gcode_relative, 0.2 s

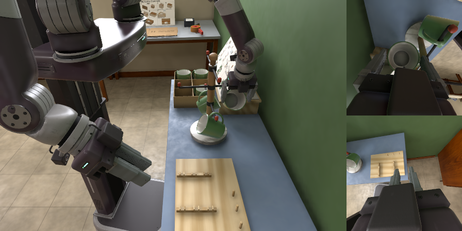R 312 -440 352, 68 18 -71, 25 -97 0, 26. L 507 82 223, -8 28 -96, -97 -23 1, 94. Base. Camera 446 -699 686, -20 79 -58, 97 22 -4

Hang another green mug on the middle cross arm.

G4 P0
